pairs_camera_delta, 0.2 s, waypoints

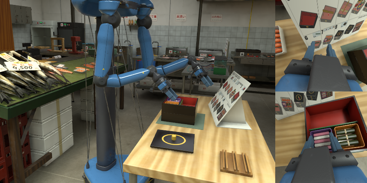R 234 39 1501, 66 75 -3, -31 23 -92, 55. L 507 -51 1663, 51 81 -30, -69 17 -71, 42. Base. Camera 1345, 2 -97 -25

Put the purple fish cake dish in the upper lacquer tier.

R: position x=+0 y=+1 z=+0 rotation rx=-0.2 ry=+0.1 rz=+0.1 grip=+3 | L: position x=+0 y=+0 z=+0 | base forward=+0 left=+0 turn_left=+0.0
